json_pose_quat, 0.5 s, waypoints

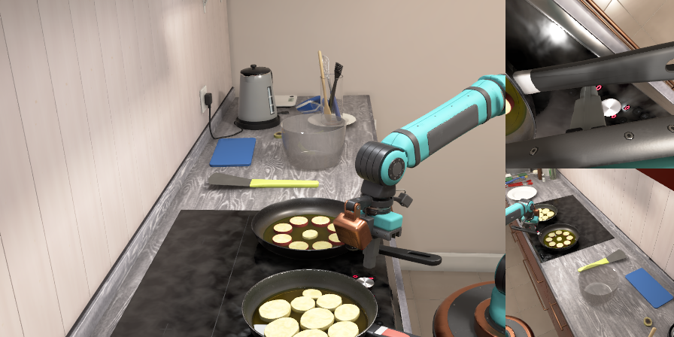R 700 173 32, 13 5 -99, -39 92 0, 0. Camera 1311 1169 717, -31 -88 -37, -93 35 -5
{"arm": {"position": [0.700, 0.173, 0.032], "rotation": [0.070, -0.200, 0.977, 0.014], "gripper": 0.000}}

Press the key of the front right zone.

{"arm": {"position": [0.700, 0.173, 0.021]}}
